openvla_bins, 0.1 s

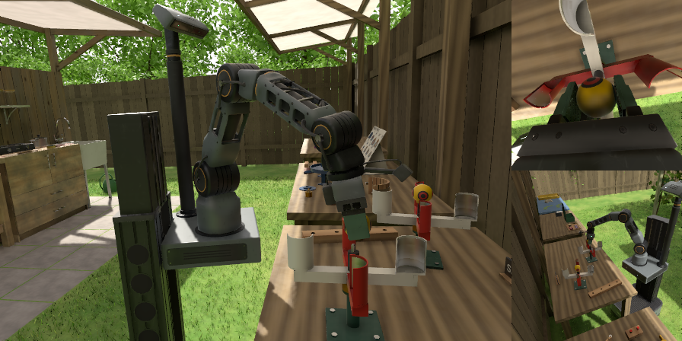R 198 109 663, 25 96 14, -24 20 -95, 50. Base. Camera 468, -5 -98 -19

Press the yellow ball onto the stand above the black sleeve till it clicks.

128 128 128 128 128 128 108 128 128 128
